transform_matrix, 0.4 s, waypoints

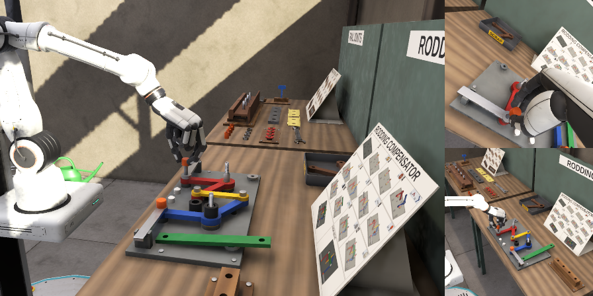R 532 43 962, 0 0 -100, 100 -4 0, 15, tips 22 49 177, 33 85 178, 8 85 178, -14 61 80, -31 59 72. Base. Camera 794 -997 1341, -13 94 -31, 99 14 2
matrix: 0.042 0.999 -0.001 0.532 0.999 -0.042 -0.002 0.043 -0.002 -0.001 -1.000 0.962; gripper: 0.015; thumb: 0.022 0.049 0.177; index: 0.033 0.085 0.178; middle: 0.008 0.085 0.178; ring: -0.014 0.061 0.080; little: -0.031 0.059 0.072
base: 0.000 0.000 0.000

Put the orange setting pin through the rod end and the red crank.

matrix: 0.042 0.999 -0.002 0.530 0.999 -0.042 -0.001 0.043 -0.001 -0.002 -1.000 0.954; gripper: 0.001; thumb: 0.023 0.066 0.171; index: 0.032 0.076 0.175; middle: 0.008 0.076 0.174; ring: -0.014 0.061 0.079; little: -0.030 0.059 0.073
